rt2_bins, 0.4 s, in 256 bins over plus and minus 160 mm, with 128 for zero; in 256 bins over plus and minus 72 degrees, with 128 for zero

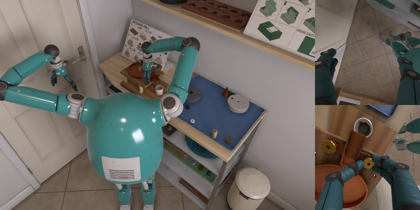R 436 -96 147, 0 0 -100, -97 22 0, 14, tips 0 -16 145, 12 16 146, -12 16 146. L 251 378 239, 0 -1 -100, -35 -94 1, 126, tips 0 75 145, 12 -74 147, -12 -74 147. Base. Camera -797 -186 1198, 69 2 -73, 2 -100 0

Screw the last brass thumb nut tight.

0 127 127 128 128 128 43 255 128 128 128 128 128 128 128 128 128 128 128 128 128 128 128 0 128 128 128 128 128 128 128 128 128 128 128 128
